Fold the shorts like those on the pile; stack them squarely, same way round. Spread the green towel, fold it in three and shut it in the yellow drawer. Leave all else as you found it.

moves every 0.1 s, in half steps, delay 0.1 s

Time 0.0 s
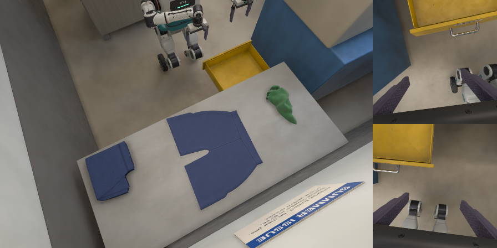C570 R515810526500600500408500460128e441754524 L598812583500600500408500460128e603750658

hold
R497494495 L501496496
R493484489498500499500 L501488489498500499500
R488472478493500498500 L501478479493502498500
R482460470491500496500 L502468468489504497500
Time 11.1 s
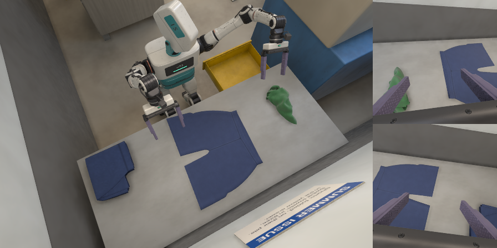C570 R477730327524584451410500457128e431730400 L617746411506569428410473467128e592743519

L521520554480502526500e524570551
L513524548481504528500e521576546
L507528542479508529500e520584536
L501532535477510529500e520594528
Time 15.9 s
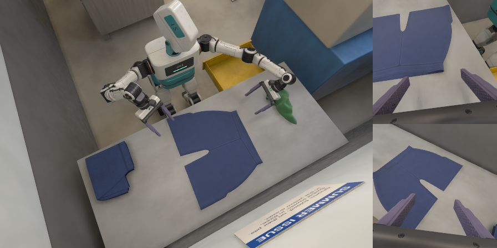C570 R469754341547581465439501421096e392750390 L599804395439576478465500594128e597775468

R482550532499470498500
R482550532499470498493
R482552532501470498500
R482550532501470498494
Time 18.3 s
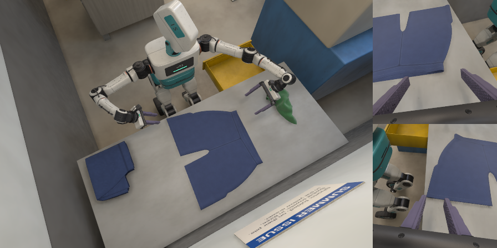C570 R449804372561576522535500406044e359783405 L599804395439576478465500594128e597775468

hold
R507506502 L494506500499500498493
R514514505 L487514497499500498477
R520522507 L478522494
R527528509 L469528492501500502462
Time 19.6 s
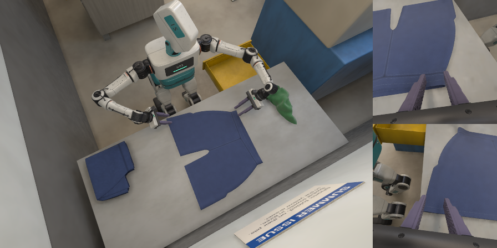C570 R467823379560577522534500406044e362785401 L579824390440577478466500594044e602786476

R512534505 L491534496
R507522502 L493522498
R502510501 L496510499
hold
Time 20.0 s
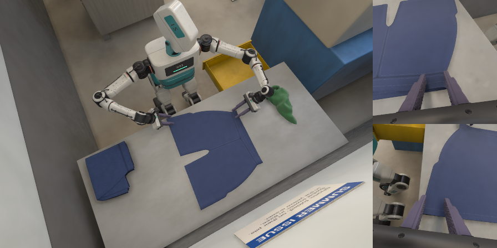C570 R469830379560577522534500406044e363786400 L577830389440577478466500594044e602790477

R500502500
hold
hold
L500502500
R500504500 L500504500
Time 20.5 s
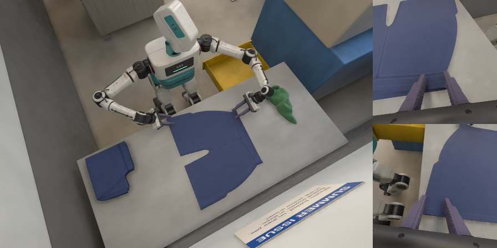C570 R469830379561577522534500406044e363787400 L577830389440577478466500594044e602790477

L500504500
R500504500
L500502500
R500504500 L500504500
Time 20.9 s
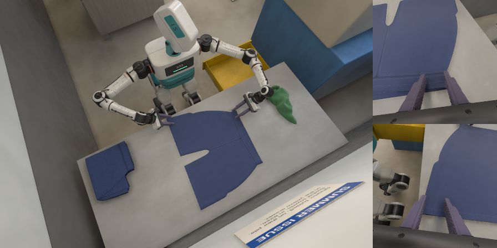C570 R469831379561577522534500406044e363787400 L577831389440577478465500594044e602790477

R500504500 L500504500
R500504500
L500502500
R500502500 L500504500
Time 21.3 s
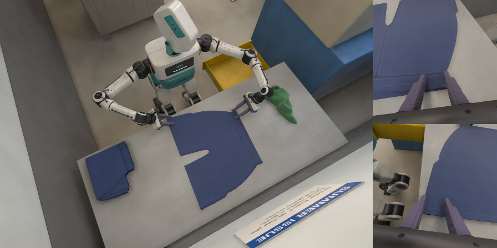C570 R469832380560577522534500406044e363787400 L577831389440577478465500594044e602790477

hold
hold
hold
R500502500
L500502500
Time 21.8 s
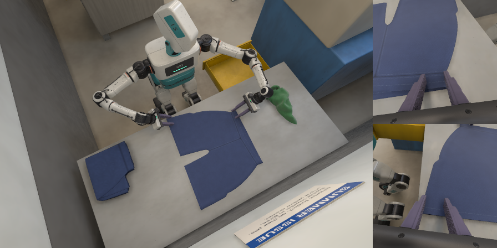C570 R469832380561577522534500406044e363787400 L577832389440577478466500594044e602791477

R500502500 L500504500
R500502500 L500504500
hold
R500502500 L500502500
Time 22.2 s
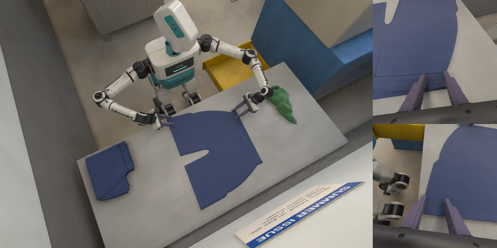C570 R469833380561577522534500406044e363787400 L577832389440577478466500594044e602791477

R500502500 L500504500
R500504500
L500502500
L500502500
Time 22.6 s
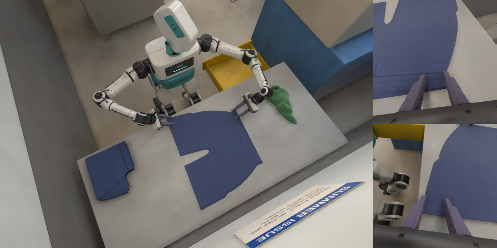C570 R469833379561577522534500406044e363787400 L577833389440577478466500594044e602791477

R500502500 L500504500
R500504500
R500504500 L500504500
hold
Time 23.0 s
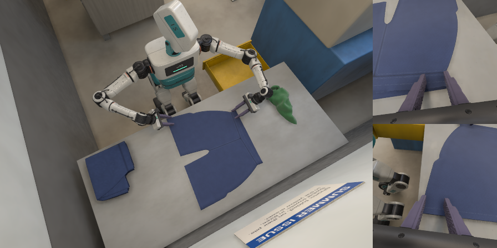C570 R469833379561577522534500406044e362787400 L577833389440577478466500594044e602791477

R500504500 L500506500
R500506500
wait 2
R500506500501500502493 L500506500502500499493
hold
R500504500
R500504500501500502490 L500506500500500500504
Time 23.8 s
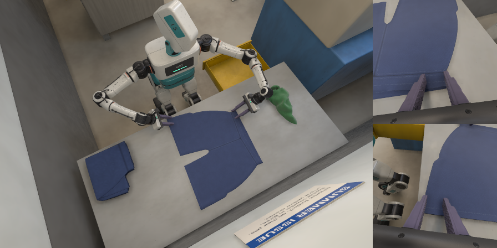C570 R469833379561576521534500406037e362787400 L577833389440577478466501594044e602791477

hold
R499506502500500500509
hold
hold
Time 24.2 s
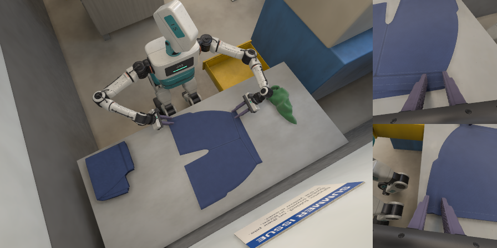C570 R469833379561576521534499406029e362787401 L577833389440576477466501594038e602792477

hold
R500506500
R500506500502498501494 L500506500502500499494
hold
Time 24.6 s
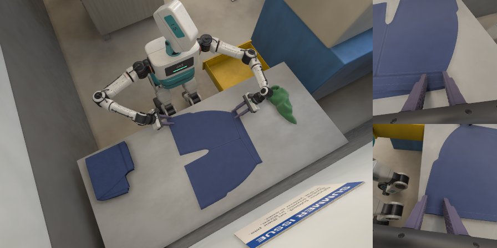C570 R469833379561576521534499406038e362787401 L577833389440576477466501594038e602792477

R500506500501500502500
L500508500
hold
hold
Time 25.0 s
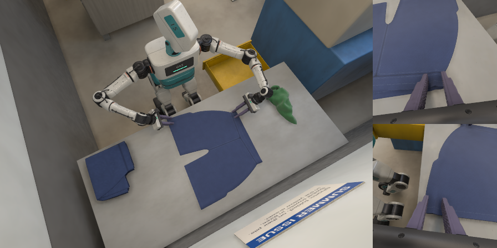C570 R469833379561576522534500406032e362787400 L577833389440576477466501594033e602792477

R500506500501500502494 L500506500502500499494
hold
hold
L500508500
R499506502501500502494 L500508500502500499494
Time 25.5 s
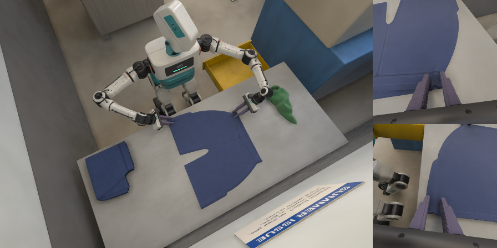C570 R469833379561576522534500406027e363787400 L577833389440576477466501594027e602792477

hold
hold
hold
R498506501501498502495 L501506502502500499494
hold
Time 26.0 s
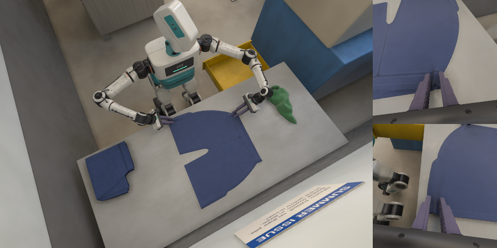C570 R469833379561576521534499406021e362787400 L577833389440576477466501594021e602792477

R500508500
L502508501
R498506501502500501494 L502508501501500498494
hold
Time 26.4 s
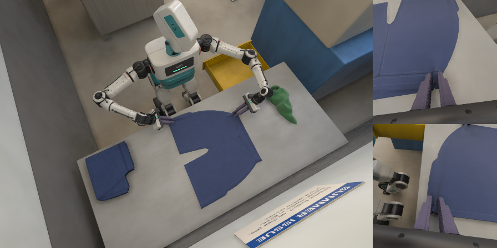C570 R469834379561576522534499406016e363787400 L577833389440576477466501594016e602792477

R499506502501500502500 L501508502502500499500
hold
R499506502501500502496 L502508499502500499496
hold
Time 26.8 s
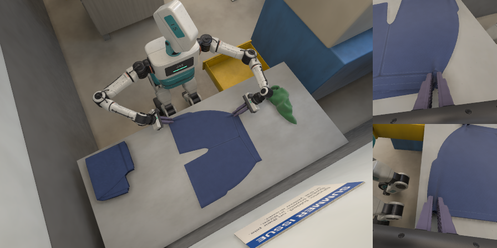C570 R469833379561576522534500406011e363787400 L577833389440576477466501594012e602792477

hold
R498508501
hold
L502508501
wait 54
R498502501 L502504501
R498496501503502503500 L502500501504498499500
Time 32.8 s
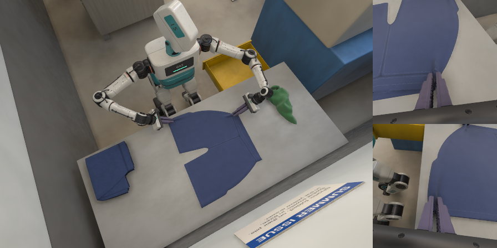C570 R469833379561576522534500406008e362787400 L577833389439576478466501594008e602792477

R498484501503504503500 L501494504504496499500
R500472500505504503500 L501488504504494501500
R501464502505506503500 L501480504506492500500
R500460500507508502500 L499478504509490502500
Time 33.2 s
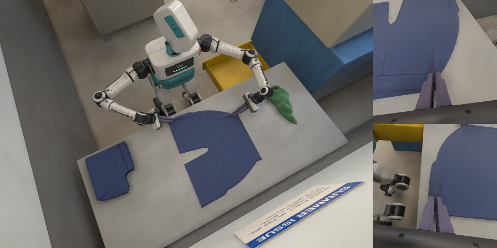C570 R469830380560577522532503405006e363787400 L577831390440577478463498593007e602791477

R501456502511510503500 L496480509509488504500
R501456502513514503500 L495482514512486507500
R501458504515516502500 L495482514513484509500
R501458504515518502500 L495482514512482507500
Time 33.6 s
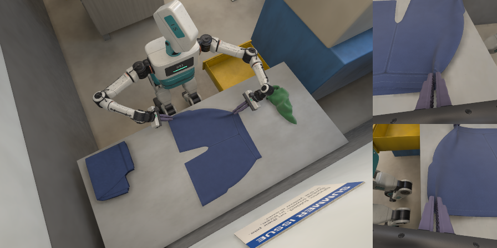C570 R469821380560576523524510403006e364785399 L576827391439576478455490589007e603789479

R502462501513516503500 L495484512512484507500
R502468501511512503495 L496486509510488508500
R502476501511510501500 L498490509507490504500
R501482502506506500500 L498492507507494502500
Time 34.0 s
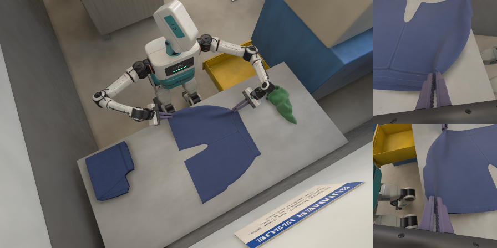C570 R470813380562575523512520403006e365784398 L575824394438575477446480582007e604788481

hold
R500498500502502499500
L500500500500498500500
L501500502
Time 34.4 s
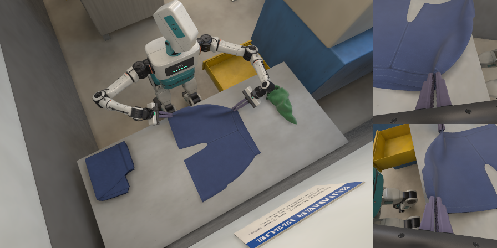C570 R470810380562575524509523403004e365783398 L575823395438575478444477580007e604788482

L502500501500500500500
hold
hold
hold
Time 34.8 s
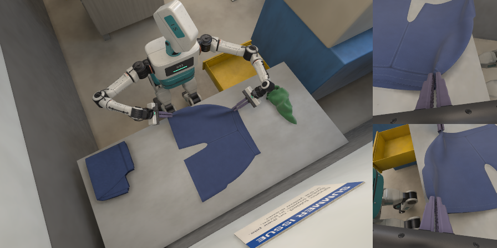C570 R470810380563574524509524403004e365783398 L575823395438575477444477579007e604788482

L500500500
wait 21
R497496505501502502500 L497498505502498501500
R496490509502504501500 L495496512502496501500
R493482514506506500500 L493492519505494503500
R491478519509508502500 L490488523507492504500
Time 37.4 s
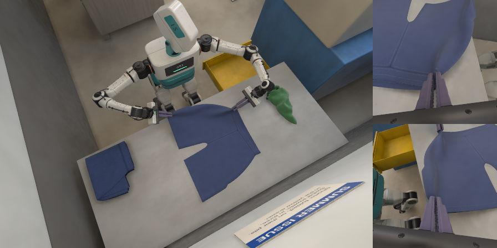C570 R470809381562575523507524403004e364783399 L575822396438575477443476578007e604788483

R490474523509510502500 L487486528508490506500
R489470528511510501500 L486486531508490506500e509490535
R487468528511512501500 L486486533510488506500
R487468528511512501500 L486484533510488506500
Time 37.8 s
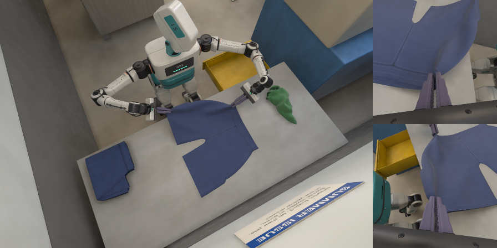C570 R468804386563574524500531405004e362782401 L572820402436574477438469573007e606787490

R489468528511512501500 L486484533510488506500
R489470530513510503500 L484484533510490506500
R486476533511510503500 L485488535508490506500
R484482533511508501500 L483492538508492506500
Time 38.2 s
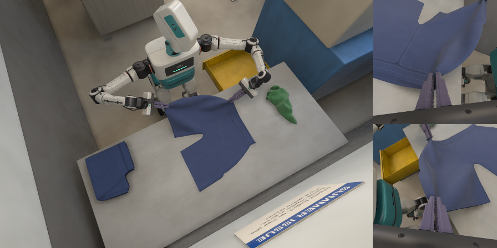C570 R465798392565573523492537407004e360781404 L569817408436573476434463565007e607786497

R485486535509508502500 L482494540508492506500
R483488536509508502500 L483494538507492504500
R483488538509508502500 L484494540507492504500
R483488538509508502500 L484494540507492504500
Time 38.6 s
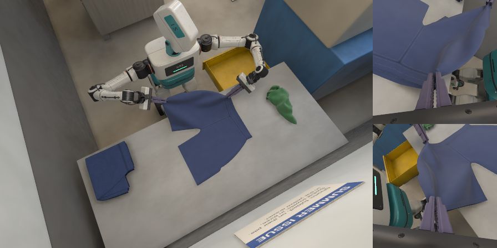C570 R461794400565572524484544412004e356782408 L565815417434571475431456557007e607786506

R486490533509506502500 L485494535507494504500
R487490528506506500500 L487494530507494502500
R489494522506504500500 L490496523505496503500
R493496514504502501500 L494498516503498503500
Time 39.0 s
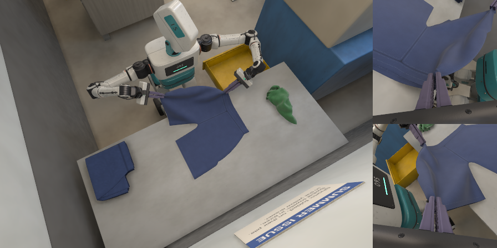C570 R459792407566571524479548415004e353783413 L562814424434571475429452552007e606786514

R498498507 L498500507
R499498502 L499500502502500499500
hold
R500500500500502500500
